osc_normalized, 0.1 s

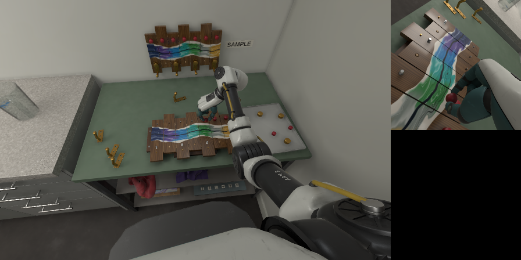R 539 -187 81, 0 0 -100, 13 99 0, 6, tips 15 31 125, 16 60 125, 7 45 63, -10 43 56, -22 42 51. Base. Head -14 54. Camera 64 -21 685, 57 -14 -81, -24 -97 0

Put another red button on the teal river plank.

[0.061, 0.097, -0.018, 0.000, 0.000, 0.000, 1.00, 0.000, 0.000, 0.000, 0.000, 0.000, 0.000, 0.000, 0.000, 0.000, 0.000, 0.000, 0.000, 0.000, 0.000, 0.000, 0.000, 0.000, 0.000, 0.000, 0.000]
